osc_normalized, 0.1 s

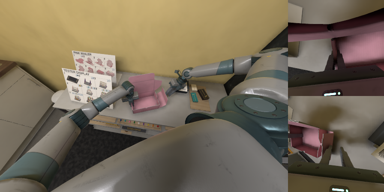R 444 -423 945, 9 39 -92, -21 -89 -40, 34. L 517 -108 885, 0 0 -100, -22 -98 0, 9. Base. Head -26 57. Camera 114 -33 1656, 49 -23 -84, -44 -90 0

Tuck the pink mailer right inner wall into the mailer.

[0.017, 0.065, 0.014, 0.052, -0.008, -0.004, 0.47, 0.000, 0.000, 0.000, 0.000, 0.000, 0.000, 0.90, 0.000, 0.000, 0.000, 0.000, 0.000]
